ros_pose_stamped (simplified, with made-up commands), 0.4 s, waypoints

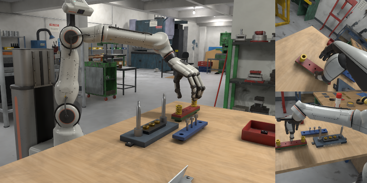R 541 323 967, 2 8 -100, 100 0 2, 62, tips 21 25 176, 30 108 178, 5 108 178, -17 109 173, -39 112 155. Base. Camera 905 -801 1202, -49 85 -19, 86 50 1
pose: {position: {x: 0.5406, y: 0.3227, z: 0.9669}, orientation: {x: -0.705, y: -0.708, z: -0.035, w: 0.023}}
gripper: {position: 0.0619}
thumb: {thumb_x: 0.0209, thumb_y: 0.0248, thumb_z: 0.1763}
index: {index_x: 0.0296, index_y: 0.1080, index_z: 0.1779}
middle: {middle_x: 0.0055, middle_y: 0.1081, middle_z: 0.1777}
ring: {ring_x: -0.0172, ring_y: 0.1095, ring_z: 0.1726}
little: {little_x: -0.0394, little_y: 0.1118, little_z: 0.1553}
base: {forward: 0.0000, left: 0.0000, turn_left: 0.000}

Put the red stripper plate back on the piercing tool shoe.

pose: {position: {x: 0.5417, y: 0.3226, z: 0.8988}, orientation: {x: -0.704, y: -0.709, z: -0.035, w: 0.024}}
thumb: {thumb_x: 0.0206, thumb_y: 0.0249, thumb_z: 0.1763}
index: {index_x: 0.0296, index_y: 0.1076, index_z: 0.1780}
middle: {middle_x: 0.0055, middle_y: 0.1083, middle_z: 0.1777}
ring: {ring_x: -0.0173, ring_y: 0.1093, ring_z: 0.1725}
little: {little_x: -0.0393, little_y: 0.1123, little_z: 0.1555}
base: {forward: 0.0002, left: 0.0000, turn_left: 0.000}
